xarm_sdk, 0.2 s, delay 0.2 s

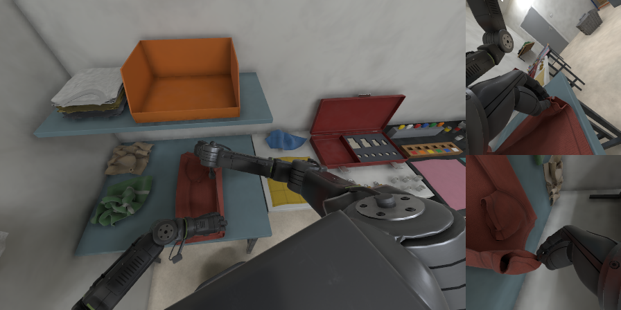R 597 -140 895, 44 -53 -72, 70 71 -9, 0, tips 13 41 101, 18 46 105, 4 48 105, -10 43 102, -24 45 92. L 294 -66 836, 3 -43 -90, 27 87 -41, 0, tips 13 -37 102, 17 -49 105, 3 -49 105, -11 -45 102, -24 -46 92. Base. Head -26 52. Camera 122 -32 1476, 56 -27 -78, -43 -90 0
right.set_servo_cartesian([597.0, -139.8, 895.1, -172.6, 43.3, 140.3])
right.set_gripper_position(0)
right.move_thumb(13.1, 40.5, 101.0)
right.move_index(17.7, 46.1, 104.8)
right.move_middle(3.7, 47.8, 104.6)
right.move_ring(-10.2, 43.2, 102.2)
right.move_little(-23.6, 44.9, 91.9)
left.set_servo_cartesian([294.2, -65.5, 835.7, -155.8, 8.1, 166.6])
left.set_gripper_position(0)
left.move_thumb(12.8, -36.7, 102.3)
left.move_index(17.2, -49.1, 104.7)
left.move_middle(3.4, -49.4, 104.6)
left.move_ring(-11.0, -44.7, 102.5)
left.move_little(-23.7, -45.9, 91.9)
base.move(0.0, 0.0, 0.0)
head.move(-25.7, 51.5)

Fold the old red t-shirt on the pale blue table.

right.set_servo_cartesian([597.7, -136.4, 894.6, -172.5, 43.3, 140.3])
right.move_thumb(14.8, 47.8, 98.0)
right.move_index(16.6, 39.6, 101.2)
right.move_middle(3.6, 44.8, 103.1)
right.move_ring(-10.2, 43.7, 102.2)
right.move_little(-23.5, 44.9, 91.9)
left.set_servo_cartesian([294.5, -64.6, 835.3, -155.4, 8.3, 167.2])
left.move_thumb(14.2, -48.0, 97.5)
left.move_index(17.6, -41.5, 102.4)
left.move_middle(3.6, -45.4, 102.8)
left.move_ring(-11.0, -44.4, 102.4)
left.move_little(-23.6, -45.9, 91.9)
